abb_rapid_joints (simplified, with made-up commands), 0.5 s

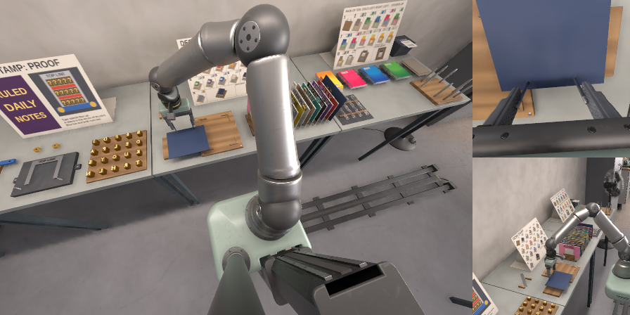R joints 7 38 47 101 -33 56 54, 504 237 95, 1 0 -100, 0 100 0, 84. Torso joints 511. Base. Head -16 62. Camera -6 132 653, 45 -13 -89, -27 -96 0
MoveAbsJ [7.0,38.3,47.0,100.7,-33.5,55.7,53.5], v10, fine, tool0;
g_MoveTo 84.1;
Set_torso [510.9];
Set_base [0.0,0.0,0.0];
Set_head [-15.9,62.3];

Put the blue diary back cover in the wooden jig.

MoveAbsJ [20.3,41.1,59.3,106.2,-41.9,57.9,7.0], v150, fine, tool0;
g_MoveTo 68.9;
